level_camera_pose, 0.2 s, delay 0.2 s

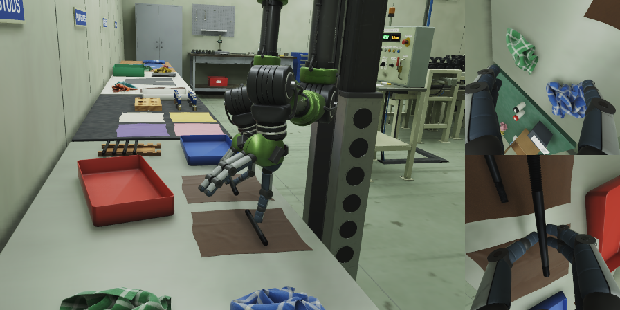R 12 410 1122, -37 93 -7, -92 -37 -15, 8, tips 0 -13 144, 12 12 146, -12 12 146. L 17 313 733, -48 82 -31, 70 57 44, 126, tips 0 75 145, 12 -74 147, -12 -74 147. Base. Camera 1316, 1 29 96, 100 -4 0
R503603531463593493408463485008t500500500i500500500m500500500 L504578433452582469570557544126t500500500i500500500m500500500 B500500500

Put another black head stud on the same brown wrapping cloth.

R520606512476597494406475478000t500517492i500483492m500484493
